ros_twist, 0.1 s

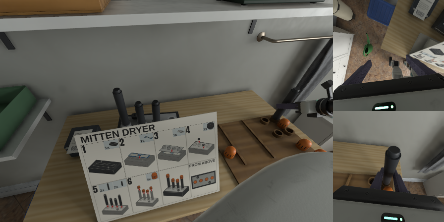R 295 -838 109, 71 -32 -63, -41 -91 0, 33. L 381 260 275, 0 0 -100, 20 -98 0, 128. Base. Head -32 42. Camera 141 -44 570, 63 -39 -67, -53 -85 0

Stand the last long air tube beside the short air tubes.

right_twist: {linear: {x: 0.000, y: 0.000, z: 0.045}, angular: {x: 0.00, y: 0.00, z: 0.00}}
right_gripper: {position: 0.000}
left_twist: {linear: {x: 0.000, y: 0.000, z: 0.000}, angular: {x: 0.00, y: 0.00, z: 0.00}}
left_gripper: {position: 0.128}
cmd_vel: {linear: {x: 0.000, y: 0.000}, angular: {z: 0.00}}
head: {pan: 0.00, tilt: 0.00}
